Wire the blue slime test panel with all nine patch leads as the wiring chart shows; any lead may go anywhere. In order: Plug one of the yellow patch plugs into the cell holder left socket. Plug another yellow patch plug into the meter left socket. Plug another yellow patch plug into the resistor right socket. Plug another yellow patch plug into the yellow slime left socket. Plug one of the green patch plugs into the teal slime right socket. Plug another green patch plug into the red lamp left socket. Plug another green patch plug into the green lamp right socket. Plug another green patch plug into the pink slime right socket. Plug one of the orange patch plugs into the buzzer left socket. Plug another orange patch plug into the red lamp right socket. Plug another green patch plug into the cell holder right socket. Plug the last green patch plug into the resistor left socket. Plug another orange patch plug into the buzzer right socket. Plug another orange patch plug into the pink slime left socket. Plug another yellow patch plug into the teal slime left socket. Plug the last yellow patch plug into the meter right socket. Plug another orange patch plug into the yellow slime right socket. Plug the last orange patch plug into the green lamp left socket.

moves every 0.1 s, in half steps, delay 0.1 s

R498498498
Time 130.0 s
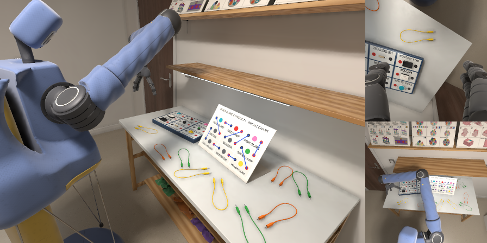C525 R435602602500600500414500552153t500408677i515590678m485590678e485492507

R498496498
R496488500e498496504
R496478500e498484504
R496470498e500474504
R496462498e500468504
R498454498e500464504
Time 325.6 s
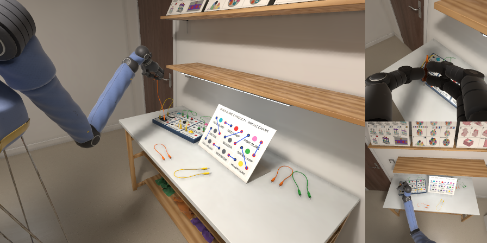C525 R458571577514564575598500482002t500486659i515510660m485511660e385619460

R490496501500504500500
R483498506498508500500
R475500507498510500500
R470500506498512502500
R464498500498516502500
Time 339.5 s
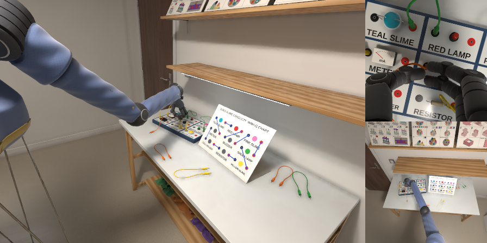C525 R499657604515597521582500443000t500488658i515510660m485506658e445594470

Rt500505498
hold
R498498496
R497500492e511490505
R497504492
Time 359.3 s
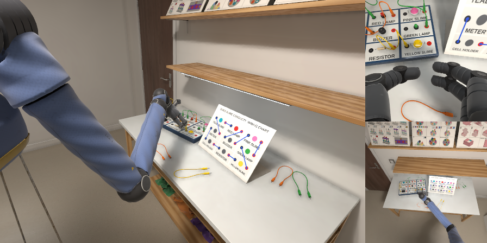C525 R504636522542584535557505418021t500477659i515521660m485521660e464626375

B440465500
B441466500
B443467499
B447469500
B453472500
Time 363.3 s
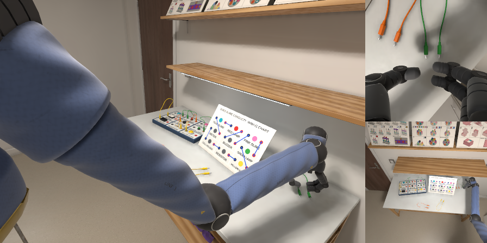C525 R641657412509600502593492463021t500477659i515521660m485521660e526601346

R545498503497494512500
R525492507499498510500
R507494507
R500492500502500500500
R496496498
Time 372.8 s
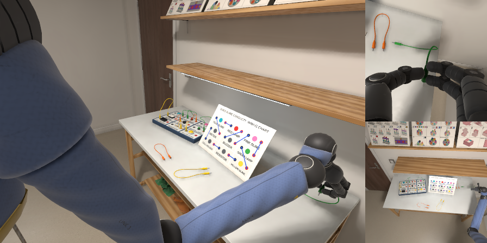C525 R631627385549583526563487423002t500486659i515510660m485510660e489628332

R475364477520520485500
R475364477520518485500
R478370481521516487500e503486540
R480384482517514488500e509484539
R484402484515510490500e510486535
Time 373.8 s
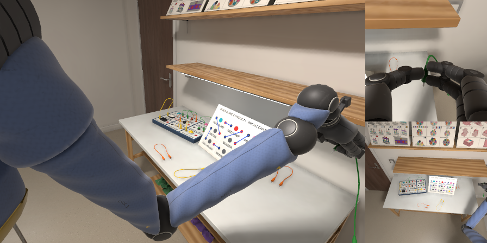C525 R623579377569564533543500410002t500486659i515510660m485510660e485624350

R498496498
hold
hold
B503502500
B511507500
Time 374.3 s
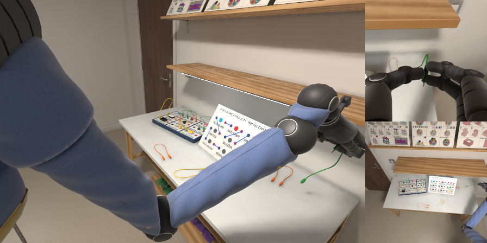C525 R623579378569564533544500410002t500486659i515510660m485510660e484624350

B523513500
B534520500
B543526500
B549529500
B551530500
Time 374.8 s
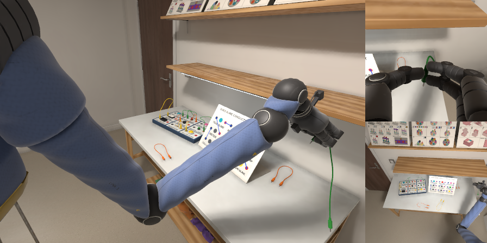C525 R610578396569564533544500410002t500486659i515510660m485510660e472624368

B551530501
B547529501
B540524500
B531518500
B520512501
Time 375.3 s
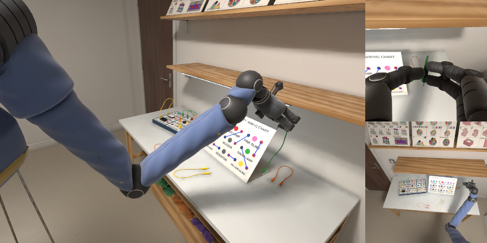C525 R596578417569564533543499410002t500486659i515510660m485510660e459624387

hold
R499496492502500500500
R499496494
hold
hold
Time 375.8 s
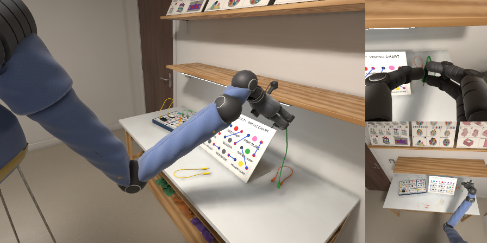C525 R594579420569564534544500410002t500486659i515510660m485510660e455624393

hold
hold
hold
hold
hold
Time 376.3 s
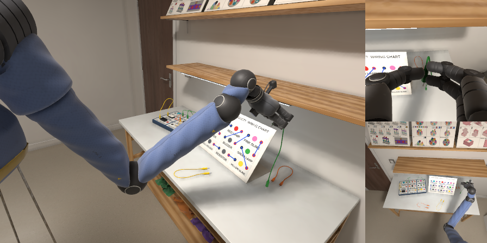C525 R594578420569564533544500410002t500486659i515510660m485510660e455624392

hold
hold
hold
hold
hold
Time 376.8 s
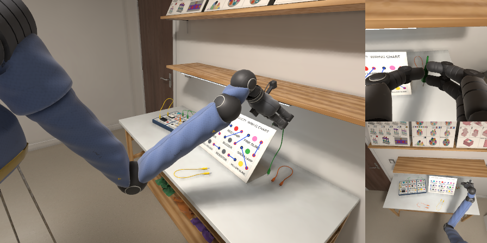C525 R594579420569564533544500410002t500486659i515510660m485510660e455624392

hold
hold
hold
hold
hold
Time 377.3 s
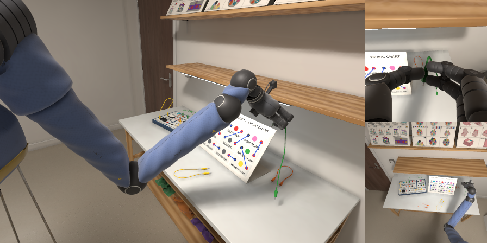C525 R594579420569564533544500410002t500486659i515510660m485510660e455624392

hold
hold
hold
hold
hold
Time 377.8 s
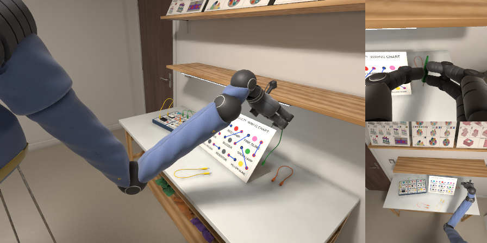C525 R594579420569564533544500410002t500486659i515510660m485510660e455624392

hold
hold
hold
hold
hold
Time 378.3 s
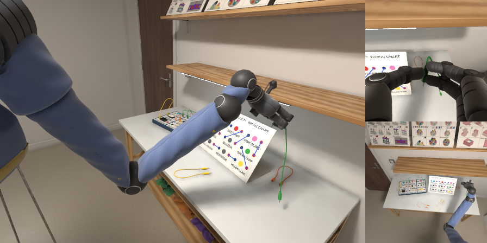C525 R594579420569564533544500410002t500486659i515510660m485510660e455624392

hold
hold
hold
hold
hold
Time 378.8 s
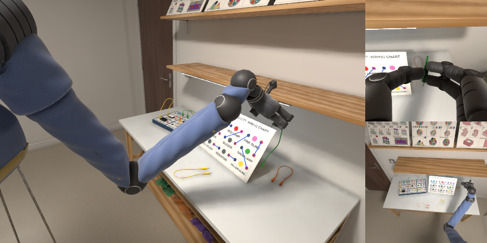C525 R594579420569564533544500410002t500486659i515510660m485510660e455624392

hold
hold
hold
hold
hold
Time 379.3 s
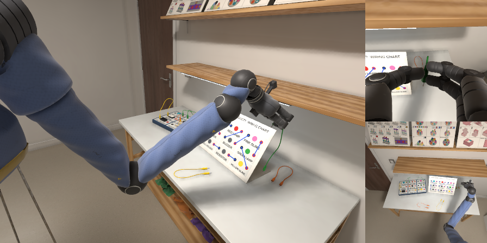C525 R594579420569564533544500410002t500486659i515510660m485510660e455624392

hold
hold
R493496505
R488496514500498500500
R485498522498496500500
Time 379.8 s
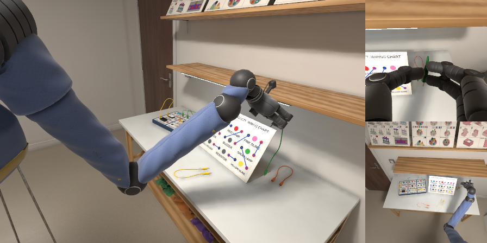C525 R593579421569564533544500410002t500486659i515510660m485510660e455625392

R480498533498494502500
R475498541500492502500
R468498552500492502500
R463498563498490502500
R460498569498488502500
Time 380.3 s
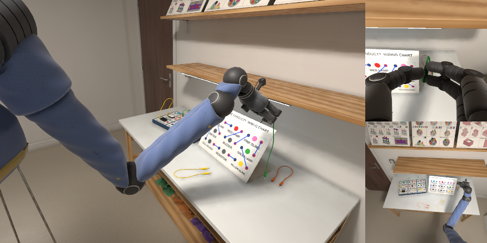C525 R586579435565566537550499413002t500486659i515510660m485510660e452625392

R453498580498486502500e489496524
R446500591498486504500e489496524
R442500602498484504500e485492528
R438500608498482504500e482490534
R430500609500480502500e476492539
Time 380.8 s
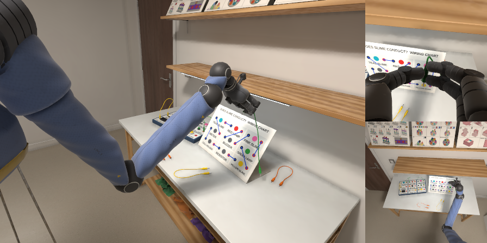C525 R572580461558569543561499421002t500486659i515510660m485510660e450625396

R425500610500480502500e469492544
R418498605500480502500e465490544
R415494597500480502500e463490543
R410494589502480504500e457494541
R403494584502480504500e452494538
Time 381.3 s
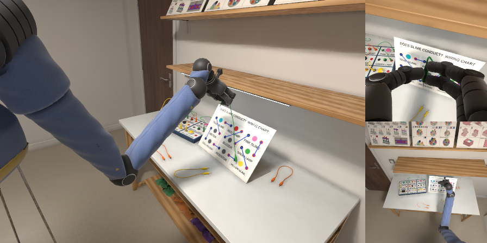C525 R550580489548570552574499432002t500486659i515510660m485510660e442624403

R397492579502480502500e449496532
R392492571502482500500e449498526
R387492564502482500500e446498523
R384488558502482500500e444500519
R377486551504482502500e443502515
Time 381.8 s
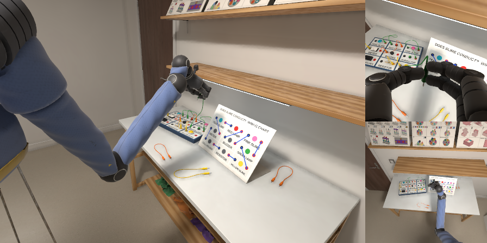C525 R521579509539570560584500445002t500486659i515510660m485510660e430624407

R371486546504484502500e443504509
R368486542504484500500e448504502
R368486540504482500500e454502500
R370488538504484500500e458504499
R373486535504484500500e466502498
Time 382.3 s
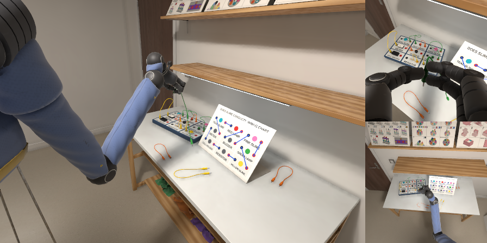C525 R486576522531568567591500457002t500486659i515510660m485510660e420627405

R383488534504484500500e474502499
R393488531504486502500e476500503
R405490528504488500500e482500504
R414492524504488500500e488498501
R426504521502490500500
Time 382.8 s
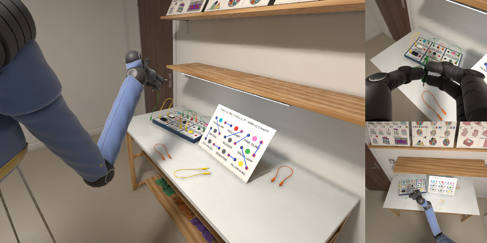C525 R458574530524565572595500468002t500486659i515510660m485510660e420628403

R436518518502490502500
R450538516502492500500
R458558519502494500500
R477582523502496500500
R492596531502496502500
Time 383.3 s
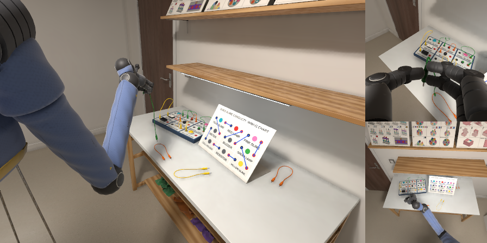C525 R445587537521565573596499473002t500486659i515510660m485510660e437629392

R511600543
R527596555504500502500i500497499m500495497e607476471
R540588568504502500500
R550576579506504499500
R557562590506506499500
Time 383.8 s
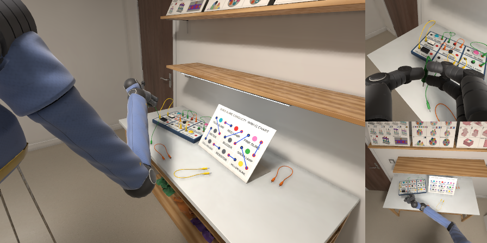C525 R453612553523563574596500471002t500486659i515510660m485510660e466621388

R566556595508508497500e548458547
R570550598508508497500e539456556
R574548598508510497500e522460562
R572546598508510499500e504464568
R570546598508510497500e494466571
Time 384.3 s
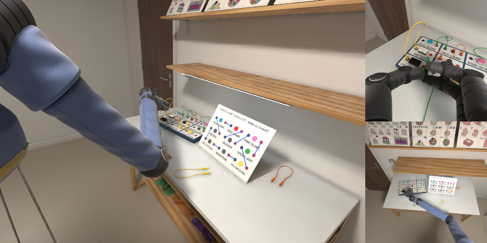C525 R472627580530559575593500463002t500486659i515510660m485510660e474611404

R557548592508508497500e484468572
R542552582508506497500e476472569
R522554566508506497500e467476562
R506554554e462482557
R488550538e461488545
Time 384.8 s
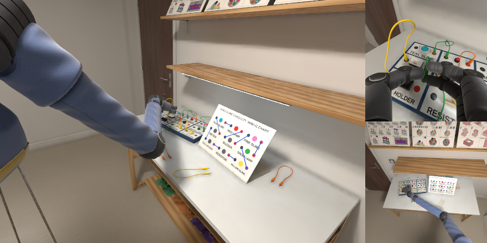C525 R481641600535555576591500458002t500486659i515510660m485510660e469605418

R481542522502502500500e466494534
R481530512
R487520506
R494504501
R498498498
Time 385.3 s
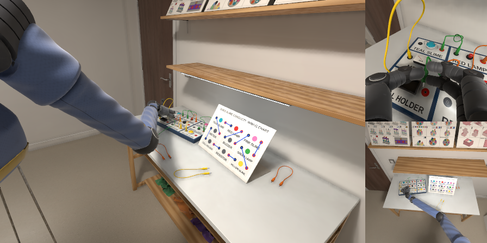C525 R477651606536554576590500457002t500486659i515510660m485510660e462604425

hold
R498496498
hold
hold
R503504496
R507514495
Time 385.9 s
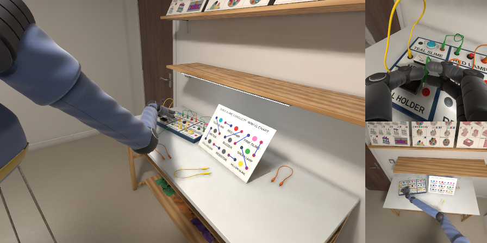C525 R477652606536554576590500457002t500486659i515510660m485510660e461604425

R509520495
R508518497
R503514496
R497510494
R495508493
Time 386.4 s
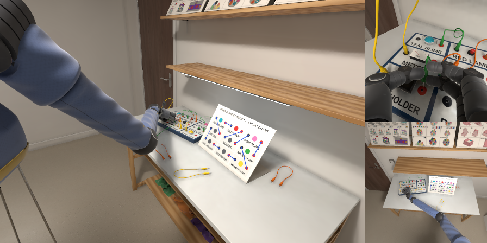C525 R479657605536554576590500457002t500486659i515510660m485510660e461604425

R495506491
R493508489
R490512487e500500500
R493508489
R497500490
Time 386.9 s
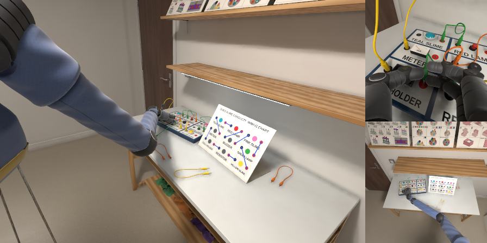C525 R478660603536554576590500457002t500485659i515510661m485510660e461605423

R495498491498500498500
R493496491497500494500
R490494487497500492500
R488494485495500491500
R488494483489500493500
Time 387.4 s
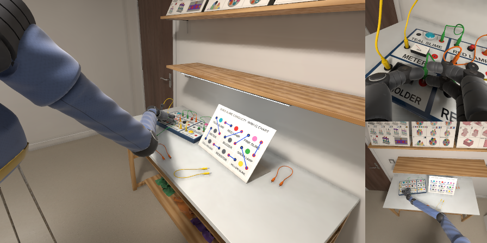C525 R477659602538554575590495457003t500485660i515510660m485510661e462605423

R488496483483502496500
R488496483477502497500i500496498m500496498
R490496485470502502500
R495496491463504514500
R500494498459506527500
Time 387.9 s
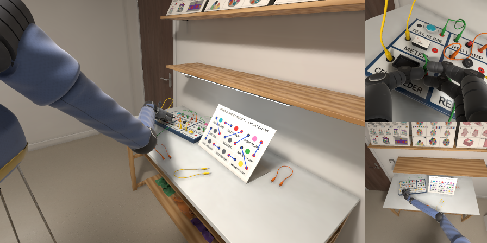C525 R474658598538570560590488458000t500485659i515510659m485506658e458603428

R502494500457506531500
R502492500456504534500
R500494498458504533500
R500498498459502531500
R498504498472500519500
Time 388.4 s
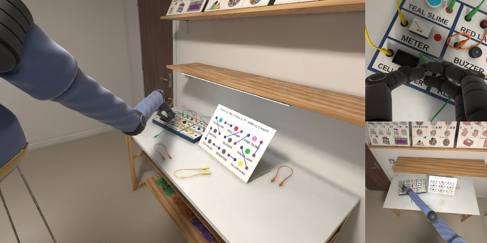C525 R475658598517593532590498457000t500486658i515510658m485506658e446593445

R496508497t500504499i500497501m500501501
R499512492
R501516492498502500500
R503516496
R500512502t500502499
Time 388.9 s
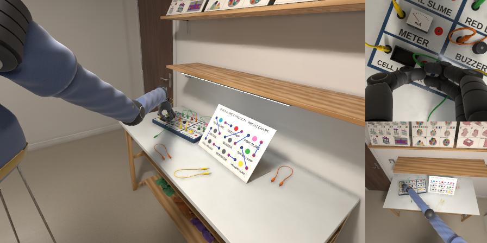C525 R475659597511596524590500457000t500489657i515505654m485506659e444584453

R498512504i500501504m500499500
R499512506t500502499i500500504
R497512506
R495512505
R494512503t500500501i500501505m500501500
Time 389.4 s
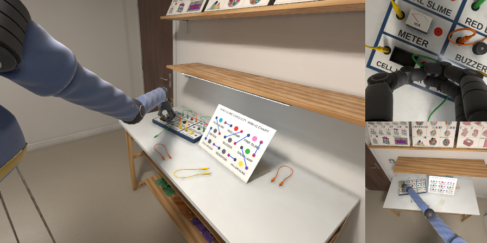C525 R475659597511596524590500457000t500490656i515506654m485506659e444583454

hold
R496512500
Rt500501500i500499505m500499500
hold
hold
Ri500500505
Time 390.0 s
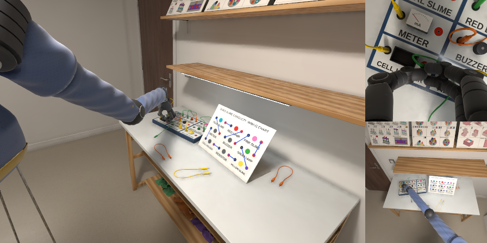C525 R475660597511596524590500457000t500490656i515506654m485506659e444584453

Rt500496501i500505506m500505501
R496510502t500490502i500512506m500512501
R496508502t500487502i500515506m500515501
R496502500t500487503i500516508
R498490500t500490502
R498472496t500496501i500503501
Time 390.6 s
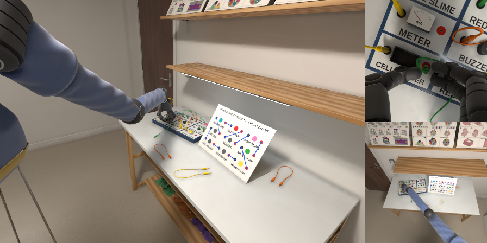C525 R474661598511597523590500457021t500477659i515521660m485520660e444584454

R495468495498500500500t500500501
R495478495t500502500
R496490498
R498500498
hold
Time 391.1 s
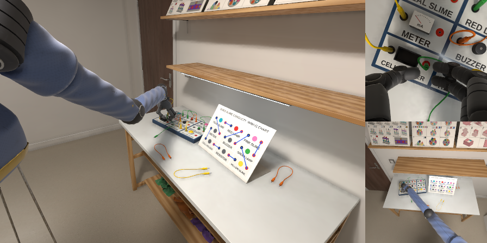C525 R474657598511597522590500457022t500477659i515521660m485521660e443583454

hold
hold
hold
hold
R496494497502500500500
R494492497
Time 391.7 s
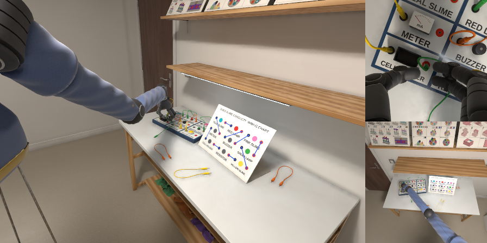C525 R474657598511597522590500457022t500477659i515521660m485521660e444583454

R496494497502500500500
hold
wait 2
Rt500504500i500496500m500496500
Rt500505500i500495500m500495500
Ri500495500
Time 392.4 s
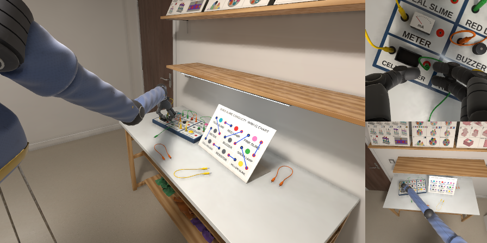C525 R473657598511597523590500457018t500479659i515520660m485520660e443584453

Rt500504500i500495500m500495500
Rt500503500i500495500m500495500
Rt500503500i500495500m500495500
Rt500503500i500495500m500495500
Rt500504500i500495500m500495500
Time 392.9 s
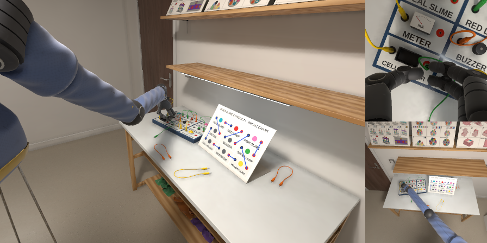C525 R473657598511597523590500457006t500485659i515513660m485512660e443584453

Rt500504500i500495500m500495500
Rt500504500
Rt500500499i500499499m500500499
Rt500502498i500497498m500500499
Rt500503497i500496497m500499499
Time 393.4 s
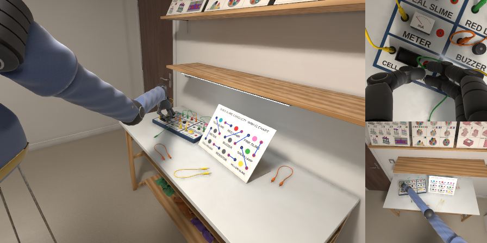C525 R473657598511597523590500457000t500487660i515510661m485507660e443584453

Rt500505497m500497499
hold
Ri500495497
Rt500503498i500495498
Rt500502499i500496498m500501501
